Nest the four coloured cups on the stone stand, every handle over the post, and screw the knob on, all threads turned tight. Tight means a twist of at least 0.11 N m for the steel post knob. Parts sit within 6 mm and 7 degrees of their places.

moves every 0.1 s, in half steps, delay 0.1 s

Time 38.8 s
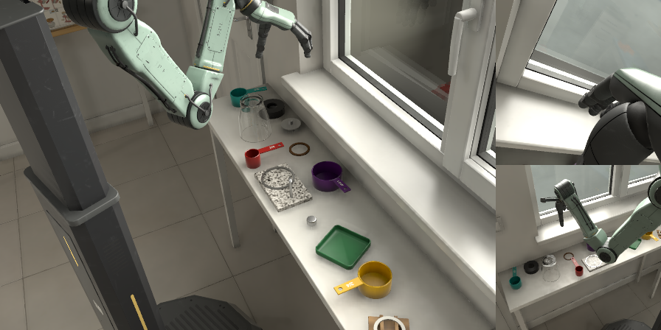C539 R505677595504600503600496497115t519487648i527625649m505626650r484626645e440685542

hold
Rm500498500
Ri497500500m500477498r500488501
Ri495500500m501448482r500451492
Ri494500499m502437455r502431465
Ri495500499m502457451r503444438
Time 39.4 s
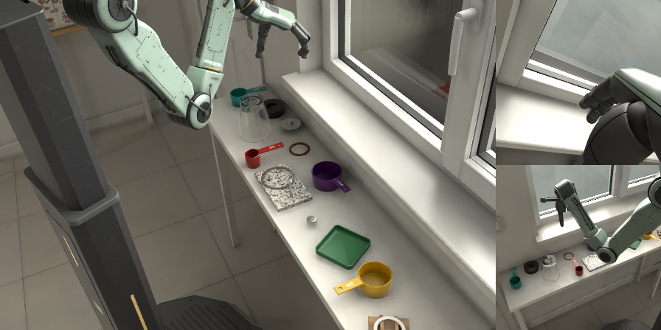C539 R505677595504600503600496497097t519487648i523624649m506582638r483588642e440685542

Rm502483467r504475447
Rm501496487
Rm500498492r500500492
Rm500499494
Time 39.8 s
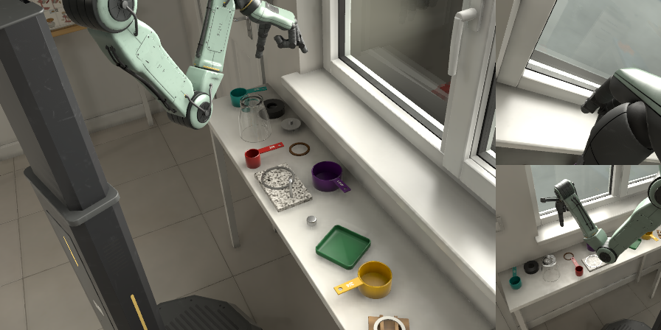C539 R505677595504600503600496497080t520487647i520620650m508553594r487548581e440685542

B496500500
B485500500
B471500500
B460500500
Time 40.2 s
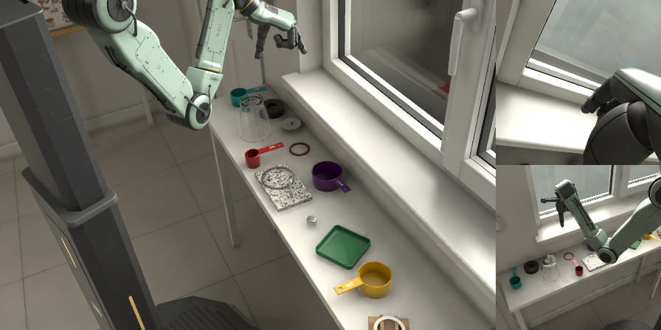C539 R503678593503600503600497497080t520487647i520620650m508552589r487548580e436685538

B454500501
B454500501
B460500500
B471500500
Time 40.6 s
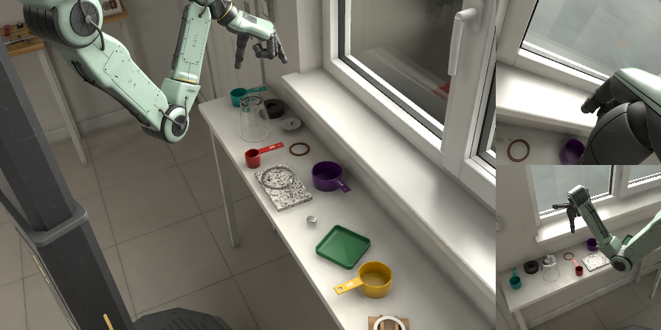C539 R487677578504600504600496497080t520487647i520620650m508552589r487548580e421685525

B485500500
hold
hold
hold
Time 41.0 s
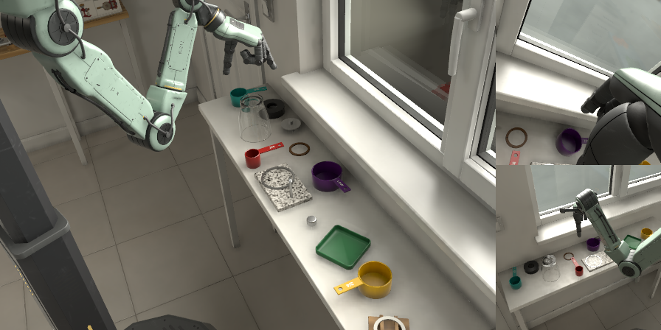C539 R483677575504600504600496497080t520487647i520620650m508552589r487548580e418685522

hold
hold
R502504496497496499500t500502501i500499500
R509512495491488501500t500505501
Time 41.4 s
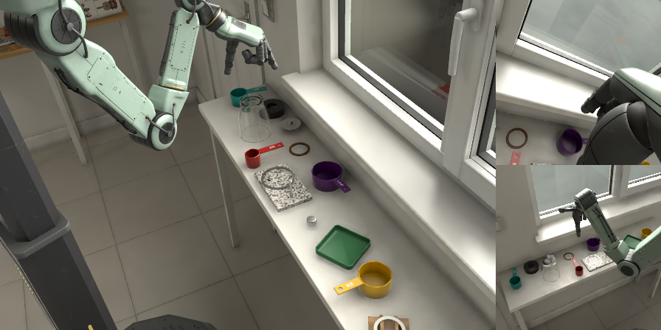C539 R483677575504600503600496498080t520487647i520620650m508552589r487548580e418685522

R515522491484480501500
R522530486479474496500t500502501i500505499
R527540479475464494500t500506502i500499500m500500498r500500498
R532548471470456493500t500501500i500504498m500501500r499500500
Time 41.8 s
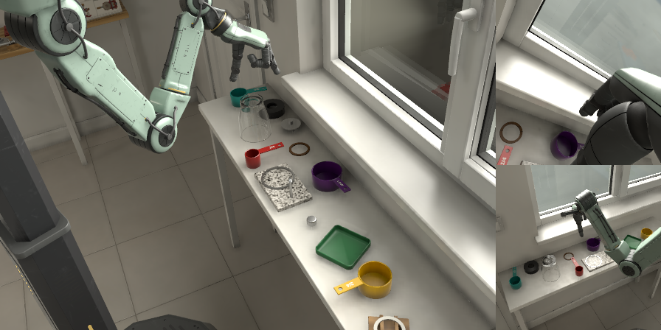C539 R487683572506599490599496516073t520492649i520616651m508552589r487548580e418687518

R540560466468450489500i500503499r500500501
R544568461471446487500t500506501i500498500m500500499r500500499
R547576455473442483500t500500499i500506498m500500501r500500501
R548580452475442482500t500504501i500504499m500499500r500500499
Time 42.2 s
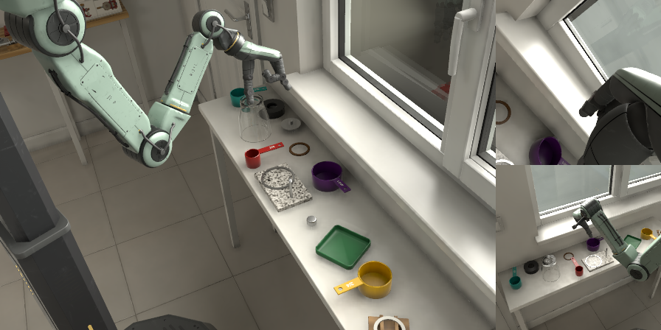C539 R497696564521594472584497554065t520497650i520609653m508553588r487548579e412692506

R547578450481444484500t500496499i500511497m500500501r500500501
R547576450486448485500t499500500i500508498
R543572452492452486500t500506501i500501500m500500498r500500499
R539566457495458489500t500512501i500494501m500500496r500500496
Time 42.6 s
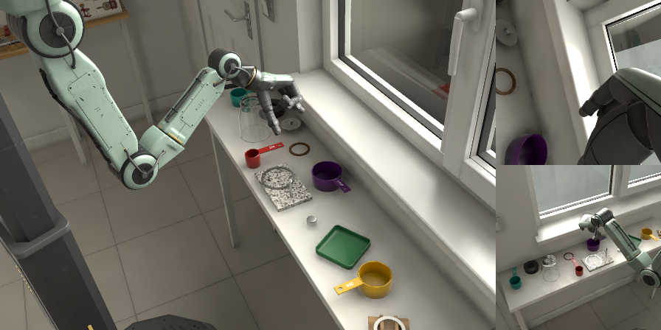C539 R508713553543586472555499583069t519496649i520615651m508552589r486548580e405694494

R538560458496462490500t500511501i500493501
R537558461498462492500t500492499i499507498m500500503r500500502
R537558461496464493500t500488498m500500504
R535554462497466495500
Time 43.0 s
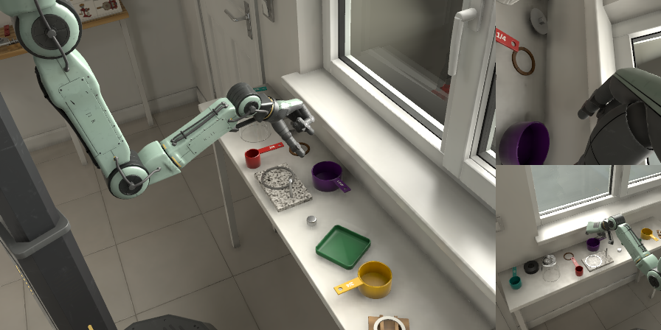C539 R517727544555582485528499596064t520500650i520614651m508552588r486548578e404695490

R530548465500468496500
R526540470500474496500
R520528479499482498500
R513520487499488498500
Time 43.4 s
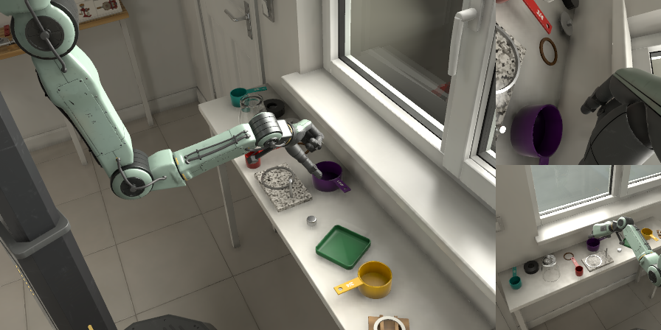C539 R524737538560580497506500600072t520494648i519619650m508552590r486548580e409694489

R507512493499492498500
R502504496
hold
hold
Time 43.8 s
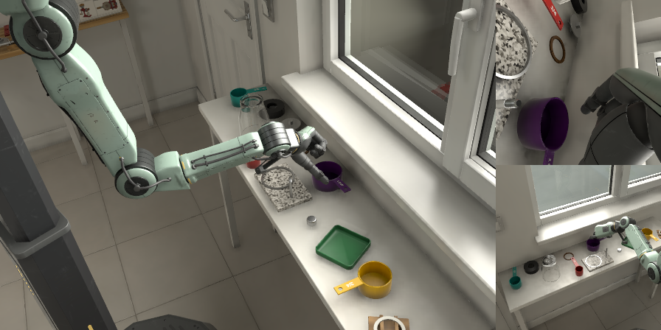C539 R526739536560580499501500600072t520494648i519619650m508552590r486548580e411694489

R501502502
R501506506
R501510513500498500500
R504516521
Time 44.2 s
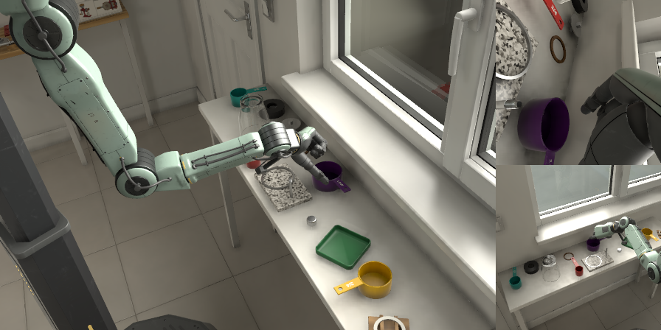C539 R526740538560580500501500600072t520494648i519619650m508552590r486548580e411694489

R506524529
R509536537501498502500
R510542539
R511540529
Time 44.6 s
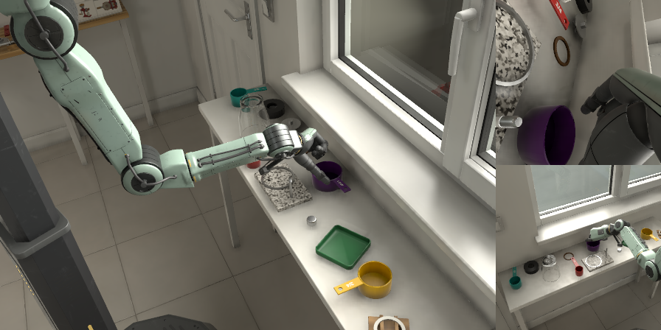C539 R528748545560580500500500600072t520494648i519619650m508552590r486548580e415693492

R507536515
R504526507
R501520502500502500500
R501512502
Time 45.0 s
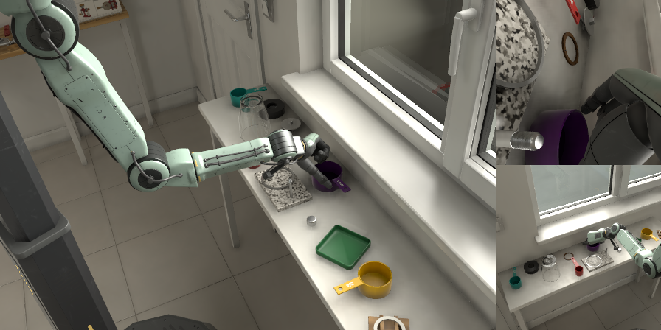C539 R529754547560580500500500600072t520494648i519619650m508552590r486548580e418692493

R500506500
hold
hold
hold
R503498501499500498500t500505500i500497500
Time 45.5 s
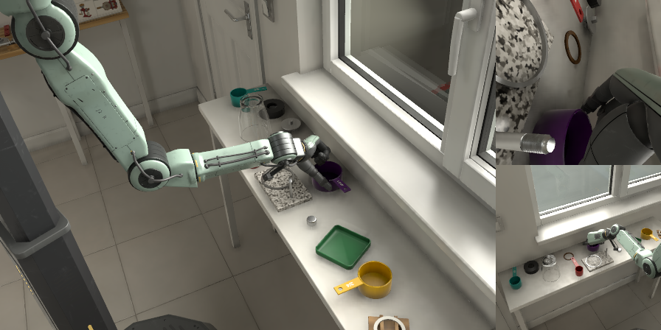C539 R529755547560580500501500600072t520494648i519619650m508552590r486548580e418692493

R503498501t500508500i500494500
Rt500510500i500492499
Rt500506500i500491499
Rt499505500i500496500
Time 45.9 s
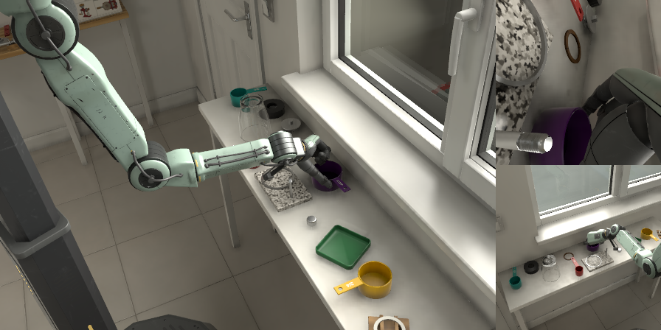C539 R529755547560580500501500600059t520503648i519610649m508552590r486548580e418692493

Rt499505501i500496501
R500498500t500512500i501490501m500500497r500500497
R500496500t501518500i501483501m500500496r500500496
R494488499t501520500i501480501m500500496
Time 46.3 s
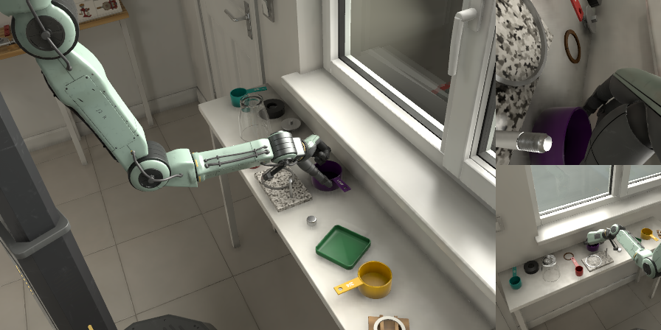C539 R529754547560580500501500600056t520505649i520609650m508553587r486549577e418692493

R486476497t501518500i501481501m500500496r500500497
R475460497500502500500i501482500m500500496r500500497
R461444498500504500500t501519500i501481500m500500496r500500497
R443434502500508500500t501520500m500500496r500501497
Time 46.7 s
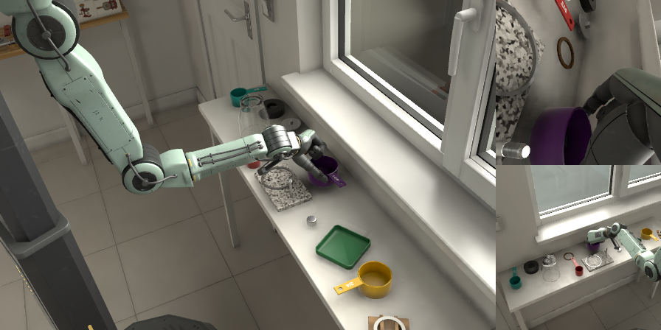C539 R524746547560580499502500600056t520505649i519608650m508553582r486549573e411694491

R430432505500510500500
R435442505499510498500m500500497r500501497
R445456503499508498500m500501497r500501497
R459470502500506500500
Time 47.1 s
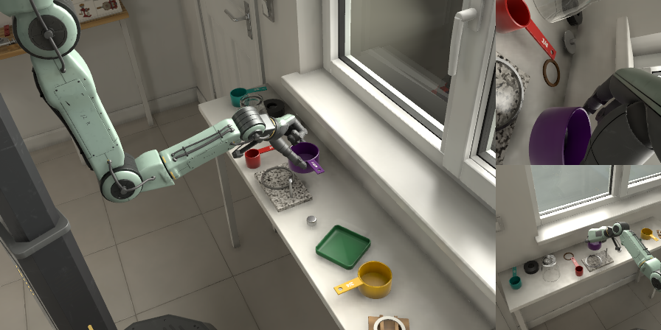C539 R510733547561579494509500600056t520505649i519608650m508553578r486550569e398695488

R473480502i502481500m500501498r500501498
R487490501
R493496500
hold
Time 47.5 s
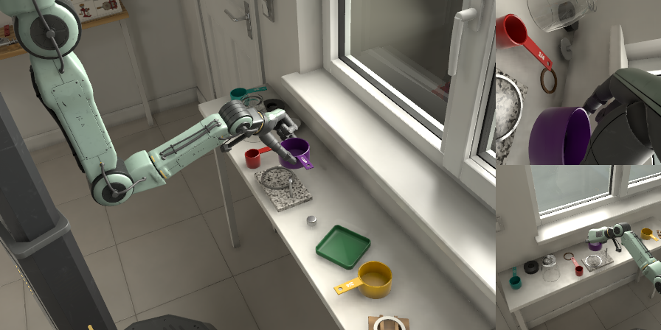C539 R506730548561579493510500599057t520505649i520608650m508554576r486551567e394695486

R498498501
hold
R500500500
hold
R497504502
R491510505
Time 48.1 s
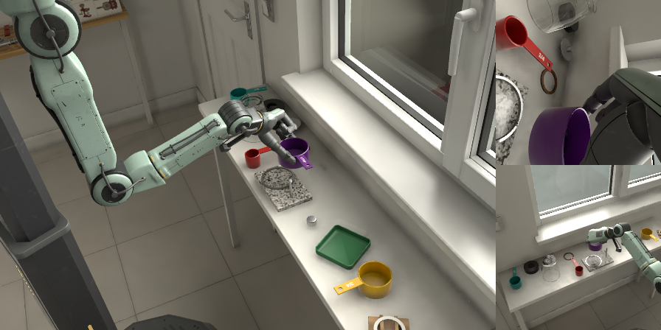C539 R505730548560579494510500599057t520505649i520608650m508554576r486551567e394695486

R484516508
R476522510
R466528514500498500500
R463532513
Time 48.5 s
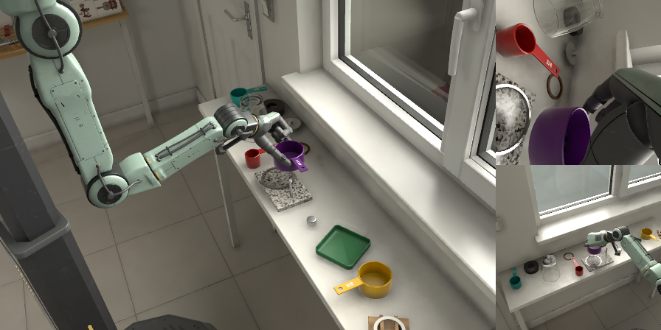C539 R500735550560579494510500600057t520505649i520608650m508554576r486551567e390695484

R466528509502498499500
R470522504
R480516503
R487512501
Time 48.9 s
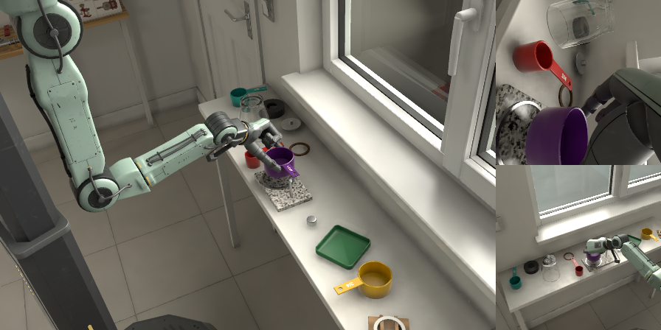C539 R494740552561579495509500600036t520519649i521594650m508554576r486551567e386695481

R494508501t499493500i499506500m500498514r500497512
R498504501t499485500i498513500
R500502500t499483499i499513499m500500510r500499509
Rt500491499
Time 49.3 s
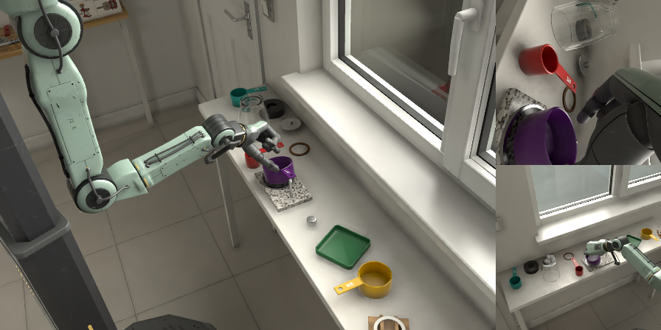C539 R493742552561579495509500600049t519509649i520603650m508552589r486548579e385695481

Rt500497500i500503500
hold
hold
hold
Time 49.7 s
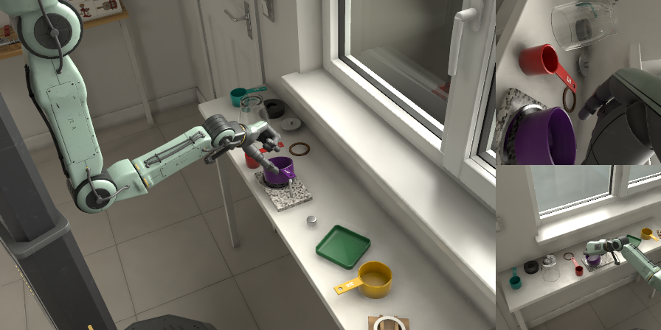C539 R493742552561579495509500600054t519506649i520606650m508552589r487548579e385695481

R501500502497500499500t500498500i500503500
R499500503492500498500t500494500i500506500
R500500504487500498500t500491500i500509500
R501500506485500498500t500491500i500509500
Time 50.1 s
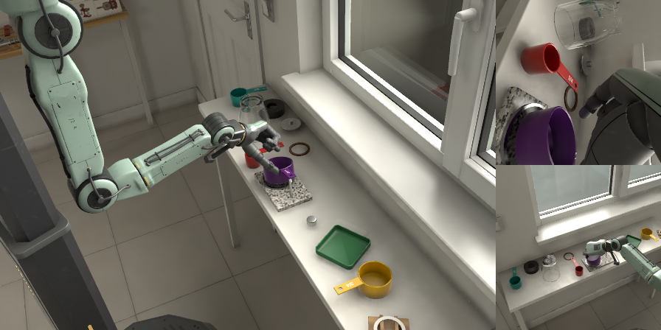C539 R493742552562578490509505599063t519500649i519612650m508552589r487548579e386695481

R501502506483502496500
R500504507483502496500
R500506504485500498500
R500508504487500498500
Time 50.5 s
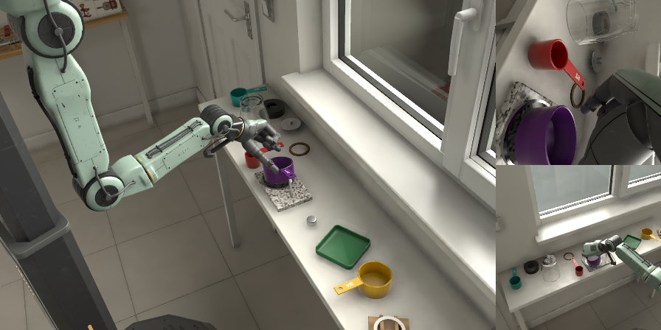C539 R493742553564575480510517598071t519495649i519618650m508552589r487548579e389695483

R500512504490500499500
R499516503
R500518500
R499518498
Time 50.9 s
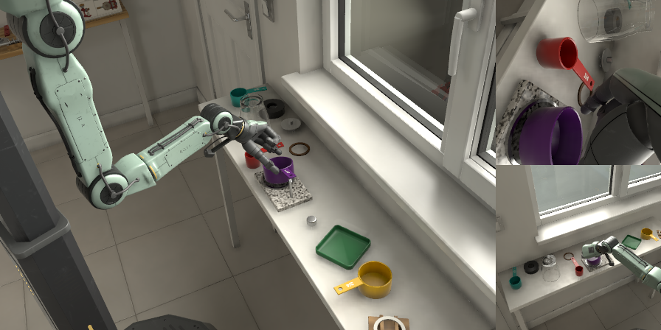C539 R493746553564573477510522597071t519495649i519618650m508552589r487548579e391695484

R500514500
R500512500
R500508500
R500506500
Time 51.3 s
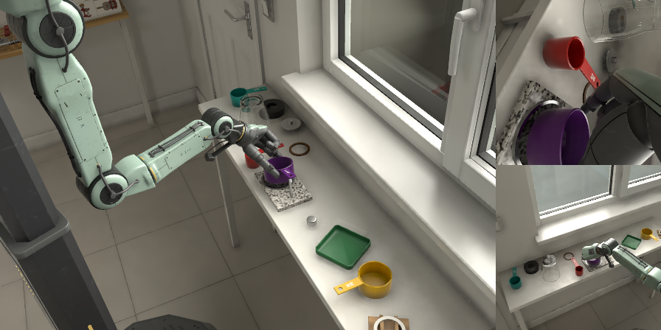C539 R493748553564573477510522597071t519495649i519618650m508552589r487548579e391695484

hold
hold
hold
R500498500496500498500t500503500i500497500
R500498500493500497500t500506500i500494500
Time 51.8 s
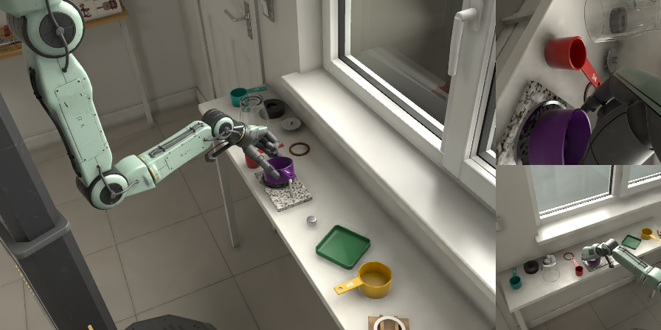C539 R494749553564573477510522597071t519495649i519618650m508552589r487548579e391695484

Rt500509500i500491500
Rt500503500i500498500
Rt500505500i500496500m500500499r500500499
Rt500512501i500489501m500500496r500500497
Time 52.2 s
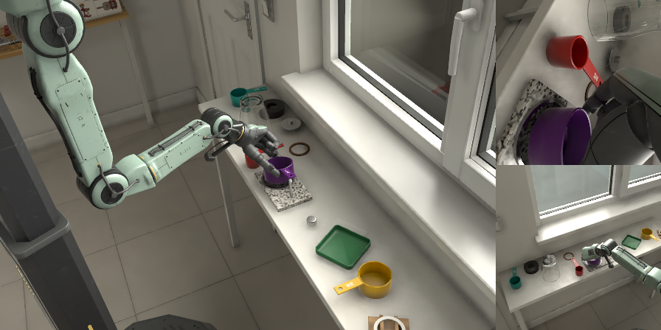C539 R494748553565572475511524596060t519502649i520610650m508552589r487548579e391695484

Rt501519500i501480500r500500496
R500498500t501518500m500500496r500500496
R500496500t501519500i502481500m500500496r500500497
R500494500m500500496r500500497
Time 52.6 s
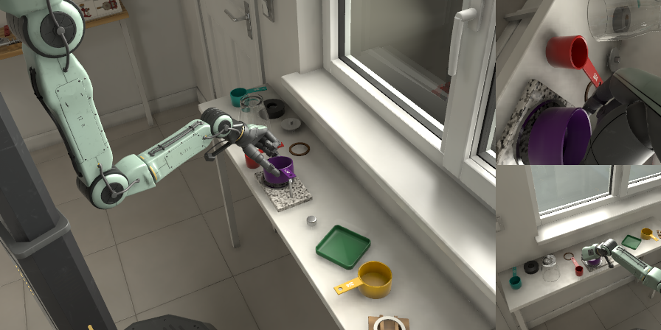C539 R494748553565572475510524596057t520504649i520608650m508553584r487548574e391695484

R499488498503500501500m500500496r500501497
R499484498508500502500m500500496r500501497
R500484496514500503500m500500496r500501497
R499482494517498504500
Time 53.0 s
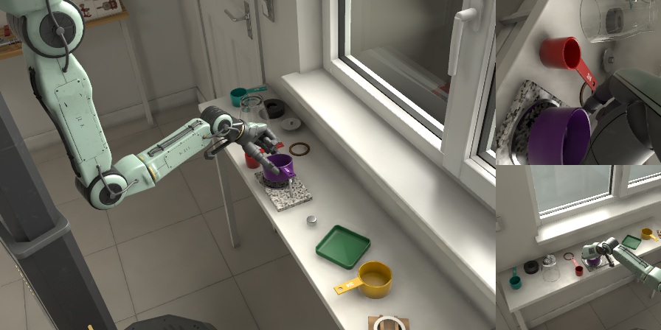C539 R493745553564574479510518598057t520504649i520608650m508553578r486550570e389695483

R498482492519498505500m500501498r500501497
R498484492521500504500
R499488494517500504500
R500492496511500503500
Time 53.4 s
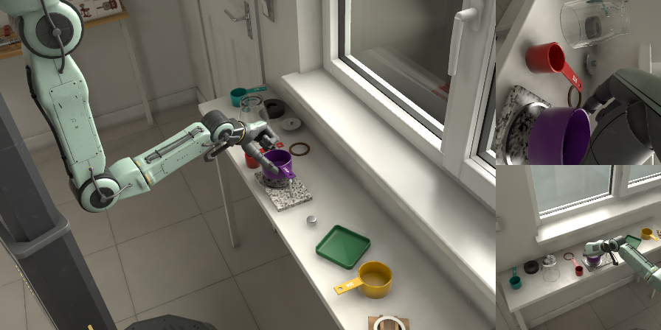C539 R493742552561579491509505600057t520504649i520608650m508554576r486551568e386695481

R501494497508500502500
hold
hold
hold
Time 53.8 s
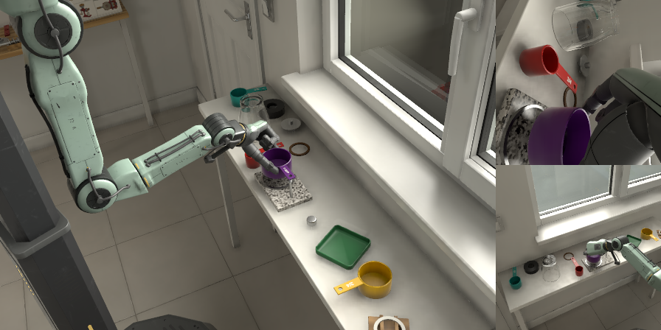C539 R493741552561579494509501600057t520504649i520608650m508554576r486551568e385695481

hold
R500500500499504498500
R501502502498504497500
R498504501
R500506500
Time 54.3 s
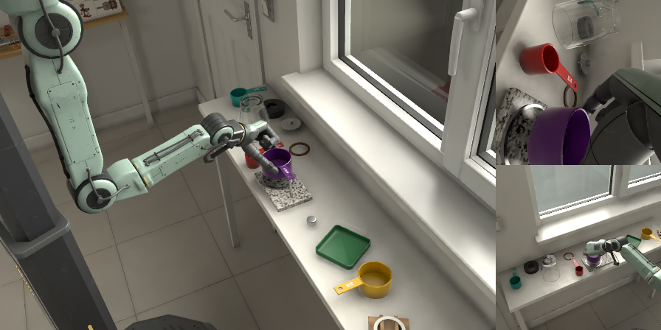C539 R493742552562578492511502599057t520504649i520608650m508554576r486551568e385695481

R500508500
R500508500
R501506497500498500500
hold
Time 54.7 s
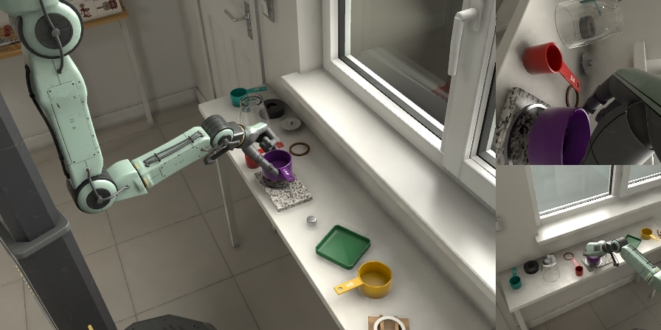C539 R493743552562578493510502599057t520504649i520608650m508554576r486551568e385695481

R499502498500504500500
R499502503500506500500
R498504504500504500500
R499502503500500500500
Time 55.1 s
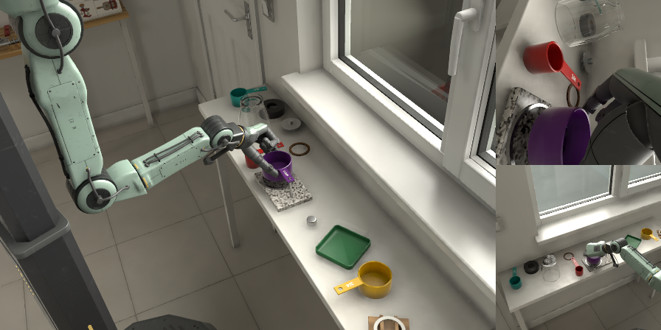C539 R493744552561578491513502599057t520504649i520608650m508554576r486551568e385695481

R498502501500494500500
R500502500502494499500
R500502500
R500504500500502500500
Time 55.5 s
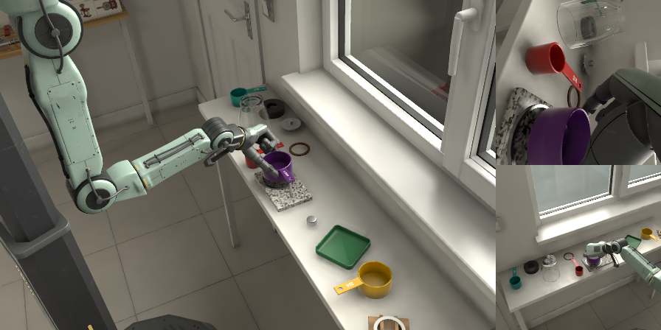C539 R493745552562578493510501599057t520504649i520607650m508554576r486551568e385695481

R500508500
R500510500
R500510500
R500510500
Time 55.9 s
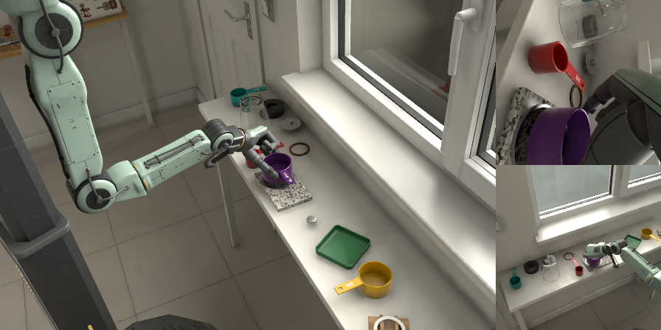C539 R493747552562578492511501599057t520504649i520607650m508554576r486551568e385695481

R500510500
R500510500
R500510500
R500510500
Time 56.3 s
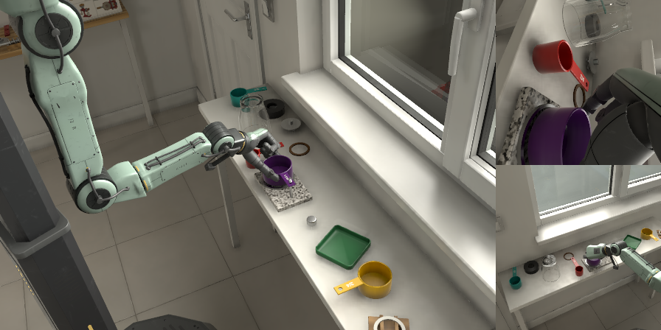C539 R493749552562578492511501599057t520504649i520608650m508554576r486551568e385695481

R500510500
R500508500
Rt502520500i500482500r500501500
R500502500
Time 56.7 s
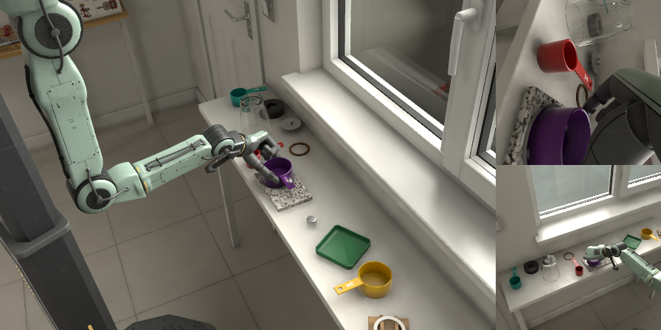C539 R493750552562578492511501599057t519504649i520607650m508554576r486551567e385695481

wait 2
Rt501510500i500491500
Rt500499500i501500500
Ri501500500
Ri500500501
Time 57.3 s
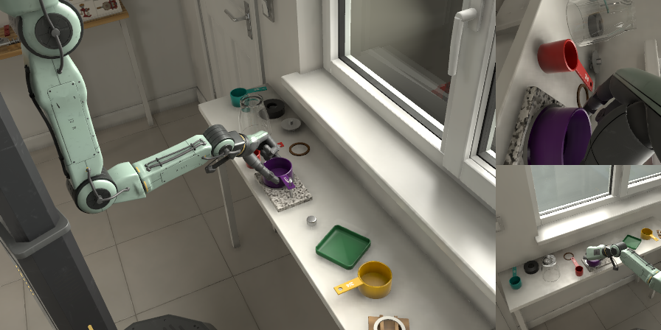C539 R493751552562578492511501599059t519503649i520609650m508554576r486551567e385695481

Rt500500501i499500500
Rt500499500i499501500
Rt500497500i500503500
Rt500498500
Ri500502500m500499504r500498504
Rt500499500i500501500m500499508r500497507
